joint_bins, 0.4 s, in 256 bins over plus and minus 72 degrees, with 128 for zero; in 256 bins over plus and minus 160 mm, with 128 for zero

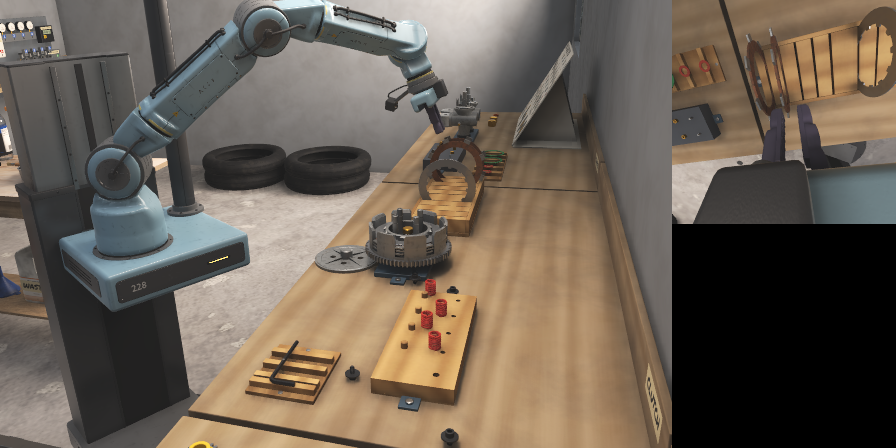R joints -56 46 20 63 -51 68 30, 388 610 165, 32 19 -93, 53 -85 1, 14. Torso joints 482. Base. Camera 1305 -438 460, -73 59 -35, 64 77 -5

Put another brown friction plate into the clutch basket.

127 129 128 127 128 128 129 50 128 128 128 128
